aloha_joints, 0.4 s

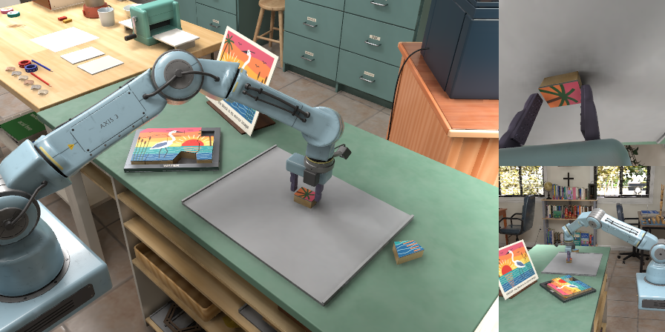R joints 10 63 -38 66 17 74 103, 641 -303 39, 0 0 -100, 13 -99 0, 56. Torso joints 462. Base. Camera -91 -781 754, 58 56 -59, 69 -73 -1
[0.176, 1.098, -0.663, 1.152, 0.304, 1.287, 1.796, 0.78, 0.462, 0.000, 0.000, 0.000]

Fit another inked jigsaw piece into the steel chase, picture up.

[0.176, 1.098, -0.663, 1.152, 0.304, 1.287, 1.796, 0.60, 0.462, 0.000, 0.000, 0.000]
